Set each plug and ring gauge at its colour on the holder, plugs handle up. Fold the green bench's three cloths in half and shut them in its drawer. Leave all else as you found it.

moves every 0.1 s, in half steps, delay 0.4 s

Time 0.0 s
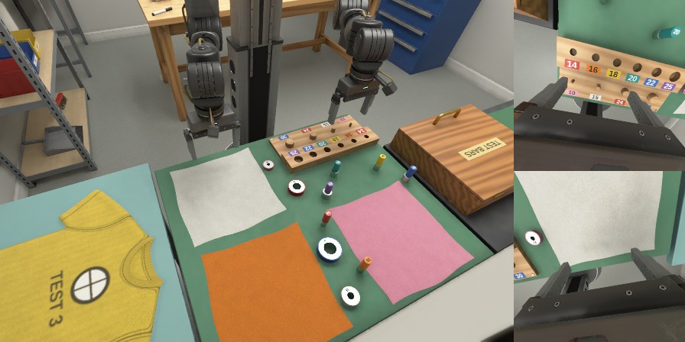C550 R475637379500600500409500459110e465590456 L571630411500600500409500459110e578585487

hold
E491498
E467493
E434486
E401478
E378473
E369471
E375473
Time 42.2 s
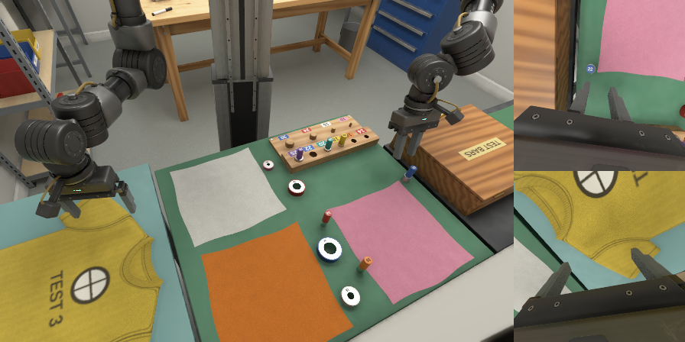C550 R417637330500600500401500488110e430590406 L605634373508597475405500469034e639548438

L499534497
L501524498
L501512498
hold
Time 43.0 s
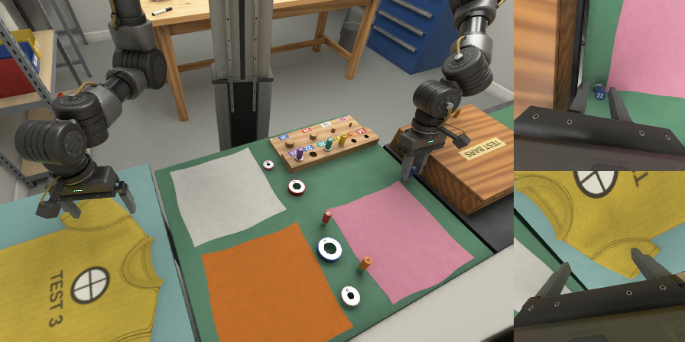C550 R417637330500600500401500488110e430590406 L611646368508597476406500467034e636553437

L500500500500500500494
hold
L500500500500500500494
hold
L500498500500500500494
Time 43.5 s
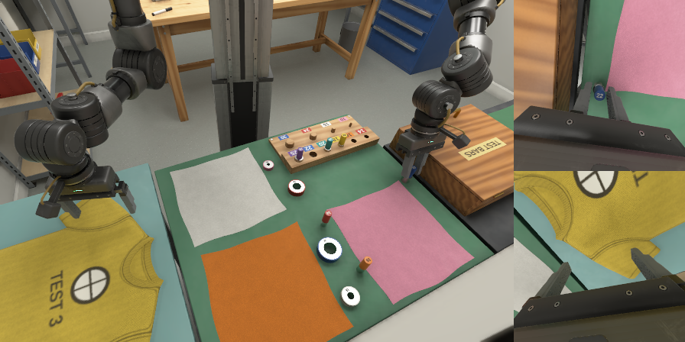C550 R417637330500600500401500488110e430590406 L611646368509597476406500466028e635554437

hold
hold
hold
hold
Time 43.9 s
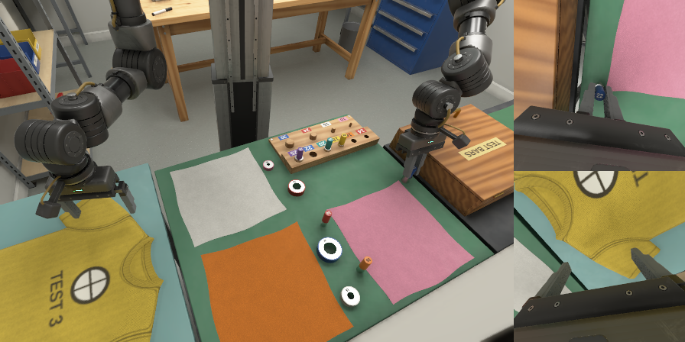C550 R417637330500600500401500488110e430590406 L611646368509597476406500466016e635554437

Le496504507
Le482520519
Le469534532
Le459544535
L499500502e455544535
Le450546531
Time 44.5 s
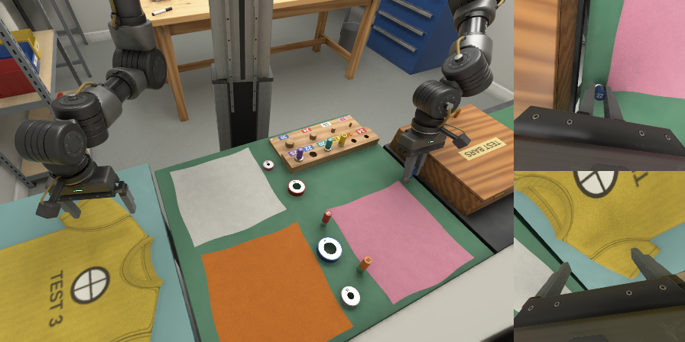C550 R417637330500600500401500488110e430590406 L611646368509597476406500466016e635554438

Le445546528
Le440546524
Le436546519
Le437542515
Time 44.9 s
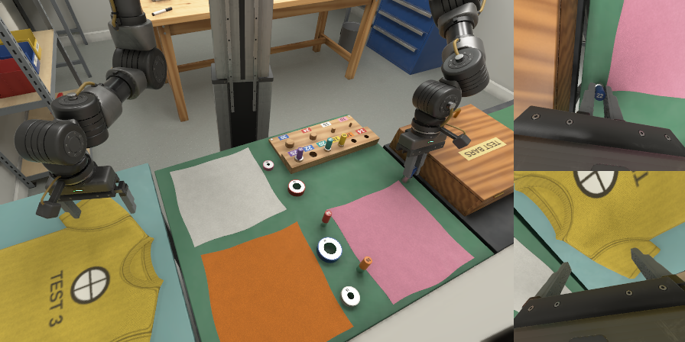C550 R417637330500600500401500488110e430590406 L611646368509597476406500466016e627562444

hold
Le483510503
hold
hold
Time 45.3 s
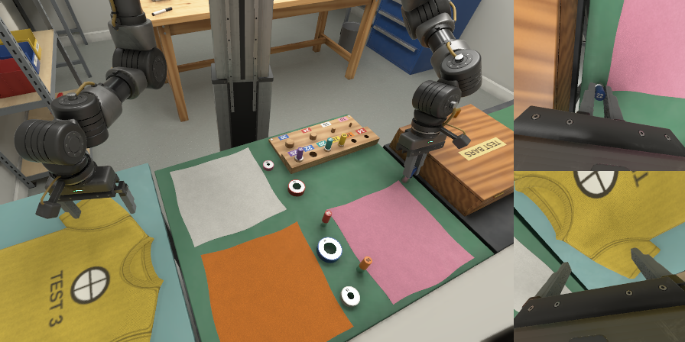C550 R417637330500600500401500488110e430590406 L611646368508597476406500466016e615572449

L500500500
L500496500
L499484502
L496468502
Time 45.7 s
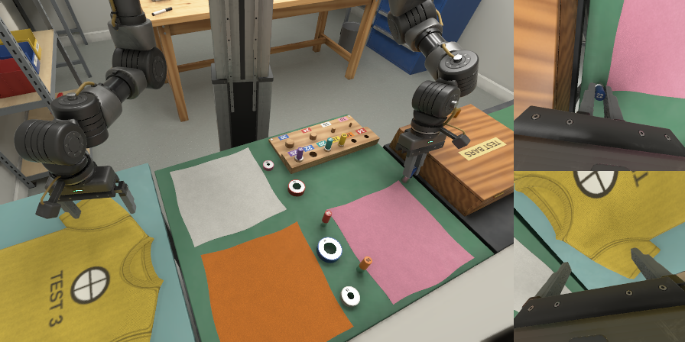C550 R417637330500600500401500488110e430590406 L611646368509597476406500466016e609575450

L491454503
L481452504500502500500e527488482
L457466502500506500500e535482480
L435484504500510500500e531482480
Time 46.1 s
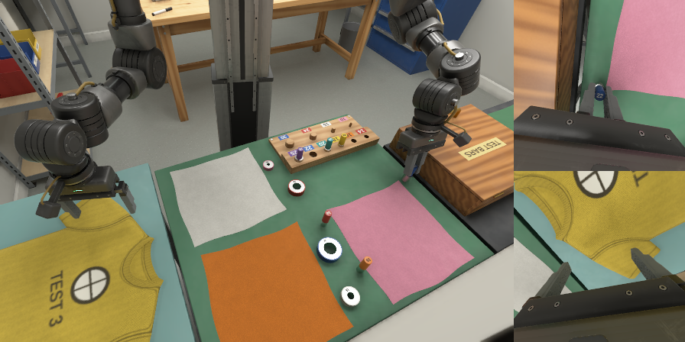C550 R417637330500600500401500488110e430590406 L611642369509597476406500466016e610575450

L425494504502510501500e521488476
L422498505501510503500e517492471
L422500505500510500500e515494464
L422500505500510500500e509498458
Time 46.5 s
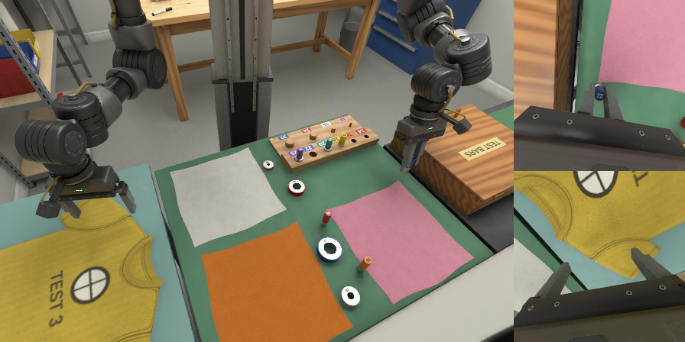C550 R417637330500600500401500488110e430590406 L604636369509596475405500468016e614573447

L423498503500510500500e503502449
L422498505501510503500e496506442
L420498504501510503500e488508436
L422500505502510501500e483506426
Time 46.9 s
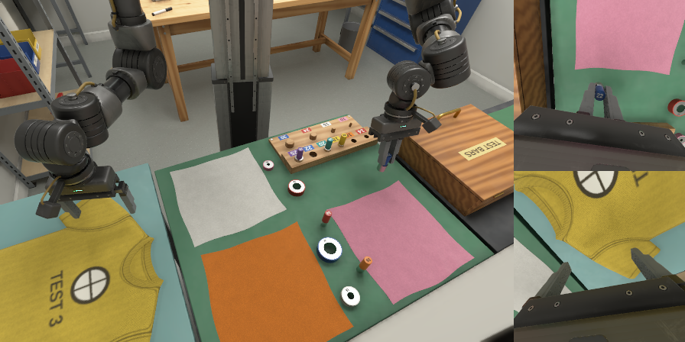C550 R417637330500600500401500488110e430590406 L586635370507596474403501476016e618571439

L426500503500508500500e490494404
L430500503500508500500e498476378
L432500514502510501500e494468370
L435500528502514501500e481466371
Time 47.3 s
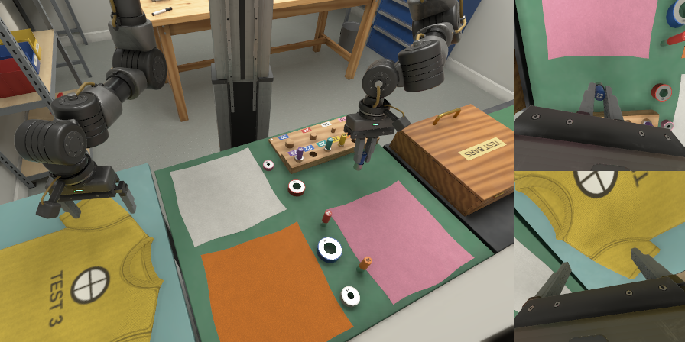C550 R417637330500600500401500488110e430591406 L571635371504596474402500482016e617572430

L444502544502518501500e469470392
L454504553503518499500e461478408
L467508552503514499500e462492443
L475512544500508500500e471508483
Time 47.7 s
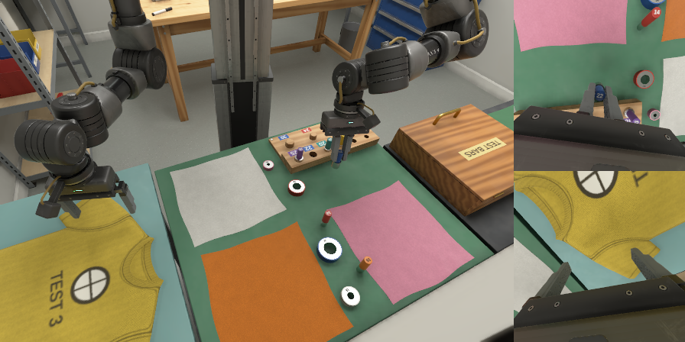C550 R417637330500600500401500488110e430590406 L555635374502596473400499491016e614567400

L483512532e484518509
L489510524
L494504513
hold
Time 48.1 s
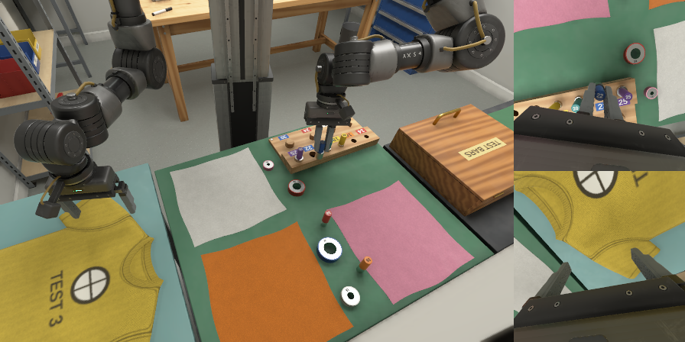C550 R417637330500600500401500488110e430590406 L548636383500596474400500500016e609564388

hold
hold
hold
hold
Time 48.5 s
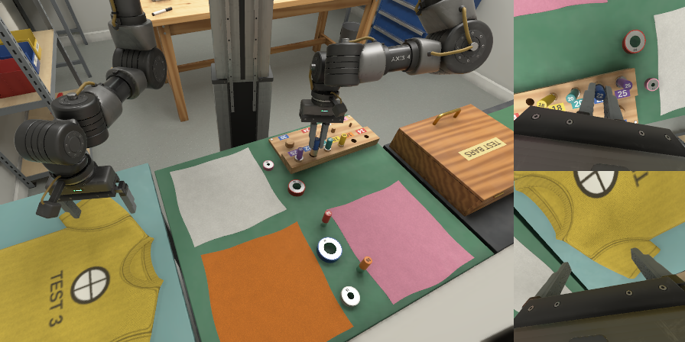C550 R417637330500600500401500488110e430590406 L546638387499596473400499501016e606567390

L502500501
L502502501
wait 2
L499500502
L499502502
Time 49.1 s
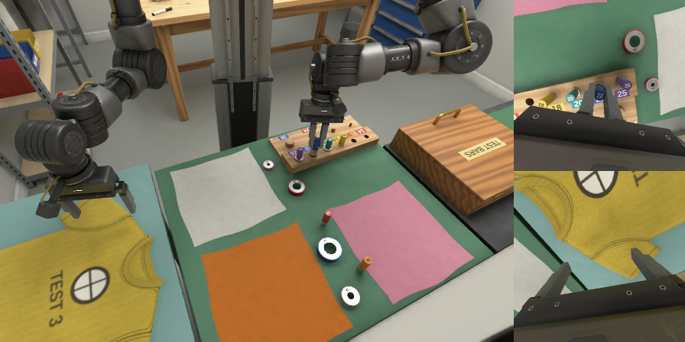C550 R417637330500600500401500488110e430590406 L546638387499596473400500501016e606568390

hold
L501502498
L500502500
L500504500
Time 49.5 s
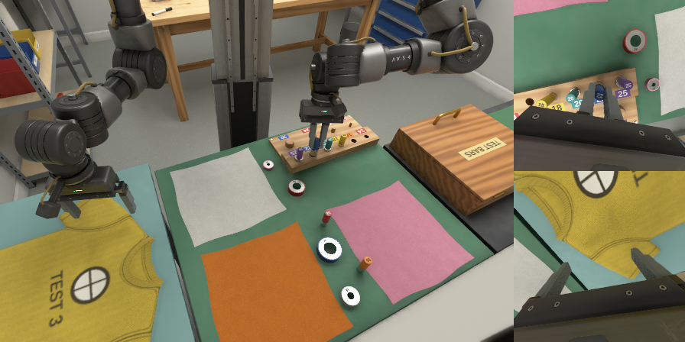C550 R417637330500600500401500488110e430590406 L546638387499596473400500501016e606567391

hold
L500504500e505500511
L499504502e510502514
L501506503e513498513
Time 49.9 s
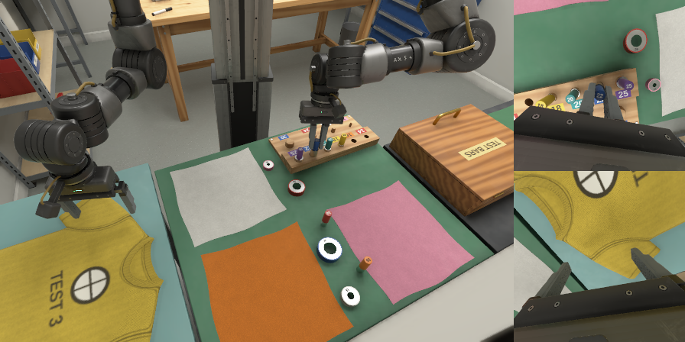C550 R417637330500600500401500488110e430590406 L546639387500596473400500501016e607567391

L500506500e513494509
L500508500e513492506
L500508500e512490501
L500506500e508488498
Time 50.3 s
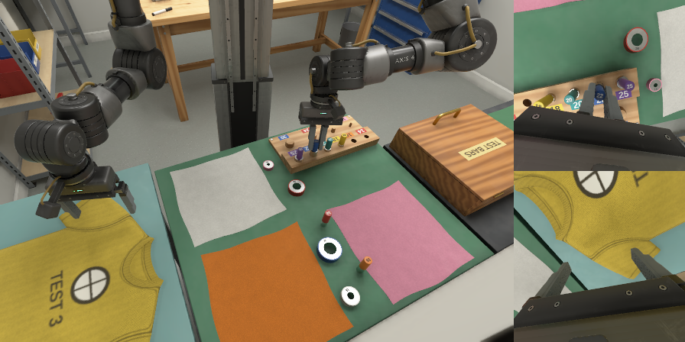C550 R417637330500600500401500488110e430590406 L546640387500596474400500501016e610567393

L500504500e504490498
Le501494498
hold
hold
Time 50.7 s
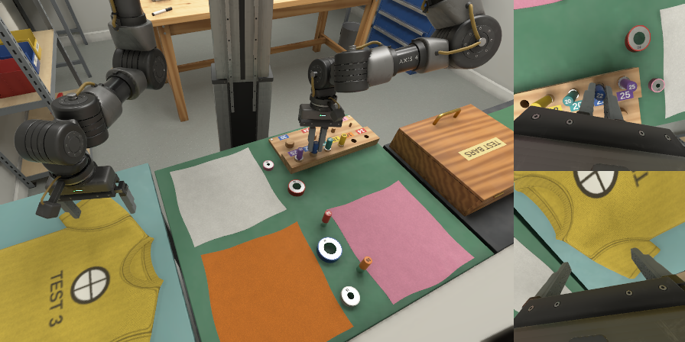C550 R417637330500600500401500488110e430591406 L546642387500596473400500501016e612566393

L500500500500500500518
hold
hold
hold
hold
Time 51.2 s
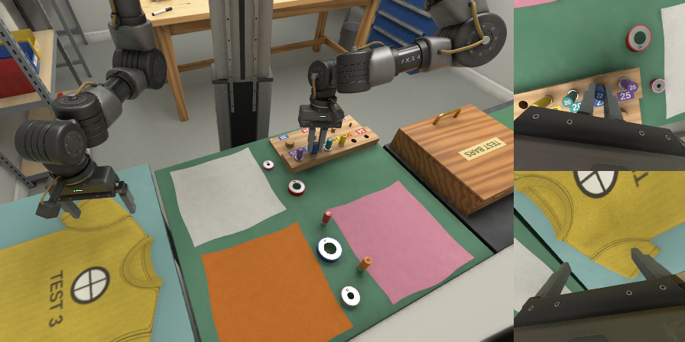C550 R417637330500600500401500488110e430590406 L546643387500596474400500501016e612565393

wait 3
Le504508519
Le511518551
L499500502e517522574
Le518518577
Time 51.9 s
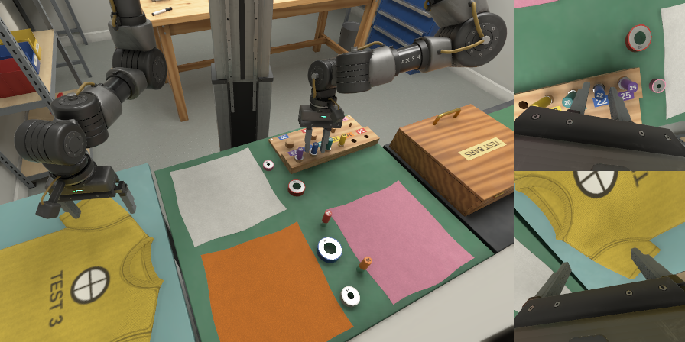C550 R417637330500600500401500488110e430590406 L546643387500596474400500501034e612565393

Le514516572
Le511512566
L499496497e507510561
Le506506555
